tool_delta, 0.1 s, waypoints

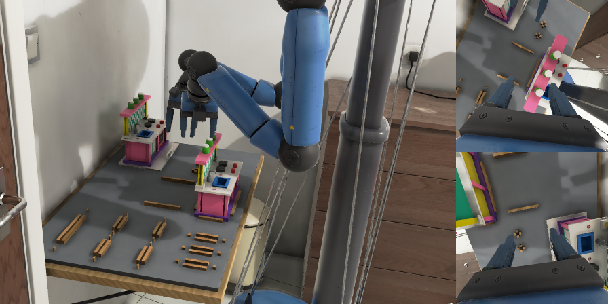R -111 613 1550, -10 98 -16, -98 -6 19, 70. L -47 529 1339, -2 93 38, 100 -1 8, 69. Base. Camera 1536, 3 40 92, 100 -7 0

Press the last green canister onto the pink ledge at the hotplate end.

R500500501501500499500 L393430472518500460500 B500500500
